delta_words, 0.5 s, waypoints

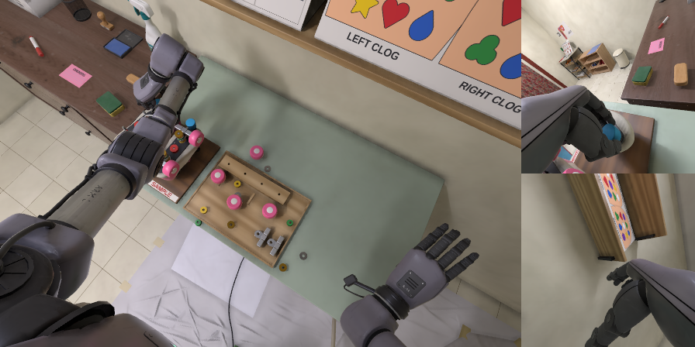R 368 570 44, 82 44 37, 18 -80 57, 96, tips 15 -12 123, 26 105 124, 5 106 125, -16 106 122, -40 102 103. L -347 708 529, 0 100 0, 97 0 25, 25, tips 15 -21 125, 22 -60 126, 5 -62 126, -11 -40 66, -27 -38 59. Base. Head 33 69. Camera 869, 0 93 36, 100 0 0

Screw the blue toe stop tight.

R right 0m500500500r500500500 L right 1 away 1 cw 23 close 18t501479495i499509496m500508496r500500495l500500496 B500500500 E499500
